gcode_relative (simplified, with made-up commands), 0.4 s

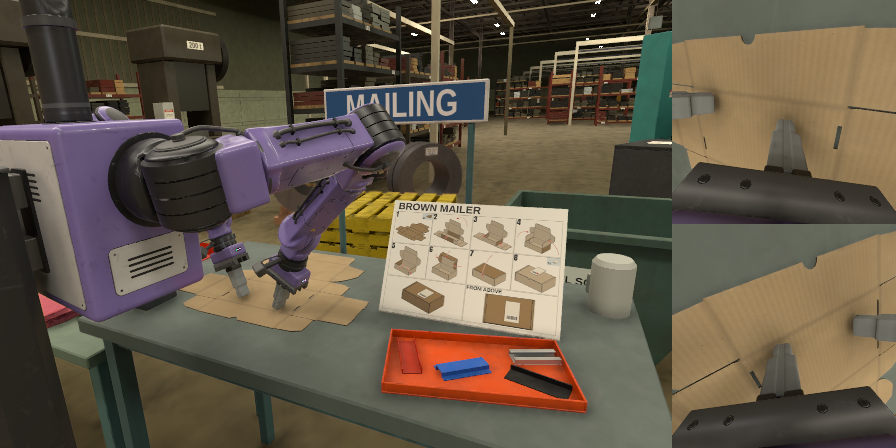R 437 -7 17, 1 41 -91, 1 91 41, 0. L 438 124 17, -1 -40 -92, 1 92 -40, 0. Base. Camera -247 -693 476, 78 57 -27, 58 -81 -4

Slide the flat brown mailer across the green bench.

T2 G91 G1 X-0.2 Y-0.3 Z0.0 A0.0 B0.0 C0.0 S0.5
